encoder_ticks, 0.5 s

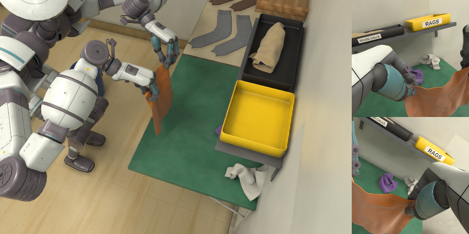R joints 126 54 -65 136 56 -94 77, 648 -125 1065, 27 7 -96, 96 -1 27, 0, tips 19 48 154, 26 62 154, 5 61 155. L joints 119 50 -61 135 55 -81 86, 648 41 1068, 23 -40 -89, -97 1 -26, 0, tips 22 -52 153, 34 -64 155, 5 -60 154. Torso joints 284. Base. Camera 963 -740 1918, -19 53 -83, 95 32 -1
3480,2657,1309,3597,2690,981,2919,0,19,48,154,26,62,154,5,61,155,3402,2617,1358,3589,2678,1127,3024,0,22,-52,153,34,-64,155,5,-60,154,284,0,0,2048

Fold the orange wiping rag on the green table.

3480,2656,1308,3596,2689,981,2920,0,25,77,142,29,44,147,7,52,149,3402,2617,1358,3589,2678,1126,3024,0,24,-79,141,29,-46,147,7,-52,150,284,-38,-80,2048
